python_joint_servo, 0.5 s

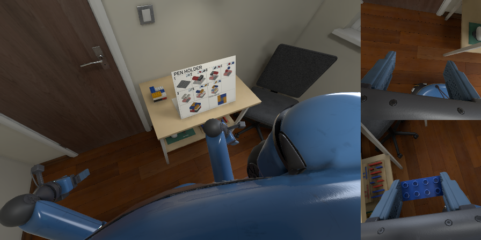R joints 8 -17 140 136 112 65, 283 -388 111, -4 -64 -76, -100 7 0, 62. L joints 43 -12 141 27 -106 146, 371 352 121, 54 -10 -84, -8 -99 6, 80. Torso joints 596. Base. Camera 94 -27 748, 51 -20 -84, -37 -93 0
right.servo_j([0.134, -0.303, 2.440, 2.374, 1.953, 1.138])
right.gripper.move(0.062)
left.servo_j([0.749, -0.202, 2.453, 0.474, -1.847, 2.553])
left.gripper.move(0.080)
torso.move(0.596)
base.move(0.000, 0.000, 0.000)

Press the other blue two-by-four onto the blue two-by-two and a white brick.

right.servo_j([0.132, -0.301, 2.437, 2.373, 1.955, 1.138])
right.gripper.move(0.053)
left.servo_j([0.747, -0.200, 2.451, 0.473, -1.847, 2.554])
base.move(0.078, 0.060, 0.014)
